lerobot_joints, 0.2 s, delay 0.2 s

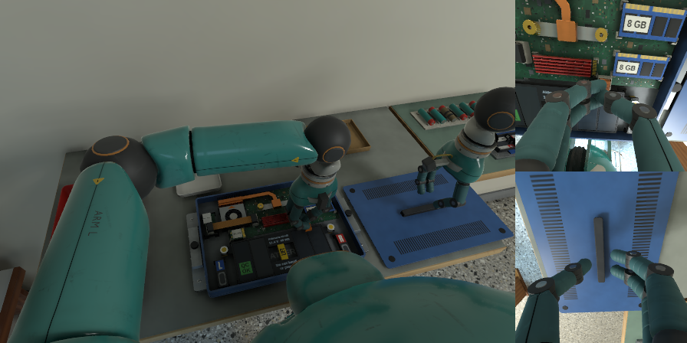R joints 83 96 -90 126 -89 67 -135, 336 -356 64, 0 1 -100, 100 1 0, 24, tips 0 -21 146, 12 20 147, -12 20 147. L joints 86 21 -74 99 -100 89 7, 350 -64 46, 0 0 -100, 4 -100 0, 0, tips 0 -1 142, 12 -1 144, -12 -2 144. Torso joints 485. Base. Camera 49 127 592, 63 -17 -76, -24 -97 2
{"right_j1.pos": 82.7, "right_j2.pos": 96.3, "right_j3.pos": -90.3, "right_j4.pos": 125.7, "right_j5.pos": -88.5, "right_j6.pos": 66.5, "right_j7.pos": -134.6, "right_grip.pos": 19, "right_thumb_x.pos": 0.0, "right_thumb_y.pos": -21.2, "right_thumb_z.pos": 145.6, "right_index_x.pos": 11.5, "right_index_y.pos": 20.4, "right_index_z.pos": 147.0, "right_middle_x.pos": -11.5, "right_middle_y.pos": 20.0, "right_middle_z.pos": 147.0, "left_j1.pos": 86.3, "left_j2.pos": 21.1, "left_j3.pos": -74.2, "left_j4.pos": 99.2, "left_j5.pos": -100.2, "left_j6.pos": 89.1, "left_j7.pos": 6.6, "left_grip.pos": 0, "left_thumb_x.pos": 0.0, "left_thumb_y.pos": -0.6, "left_thumb_z.pos": 141.9, "left_index_x.pos": 11.5, "left_index_y.pos": -1.4, "left_index_z.pos": 144.0, "left_middle_x.pos": -11.5, "left_middle_y.pos": -2.4, "left_middle_z.pos": 143.9, "t1.pos": 484.6, "forward.pos": 0.0, "left.pos": 0.0, "turn_left.pos": 0.0}

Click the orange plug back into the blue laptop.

{"right_j1.pos": 81.1, "right_j2.pos": 95.0, "right_j3.pos": -90.9, "right_j4.pos": 125.2, "right_j5.pos": -90.4, "right_j6.pos": 65.0, "right_j7.pos": -133.7, "right_grip.pos": 19, "right_thumb_x.pos": 0.0, "right_thumb_y.pos": -21.3, "right_thumb_z.pos": 145.5, "right_index_x.pos": 11.5, "right_index_y.pos": 20.1, "right_index_z.pos": 147.1, "right_middle_x.pos": -11.5, "right_middle_y.pos": 20.1, "right_middle_z.pos": 147.0, "left_j1.pos": 85.8, "left_j2.pos": 30.3, "left_j3.pos": -72.1, "left_j4.pos": 109.1, "left_j5.pos": -101.1, "left_j6.pos": 88.1, "left_j7.pos": 5.1, "left_grip.pos": 0, "left_thumb_x.pos": 0.0, "left_thumb_y.pos": -18.4, "left_thumb_z.pos": 130.3, "left_index_x.pos": 11.5, "left_index_y.pos": 15.0, "left_index_z.pos": 136.2, "left_middle_x.pos": -11.5, "left_middle_y.pos": 12.5, "left_middle_z.pos": 136.6, "t1.pos": 484.6, "forward.pos": 0.0, "left.pos": 0.0, "turn_left.pos": 0.0}
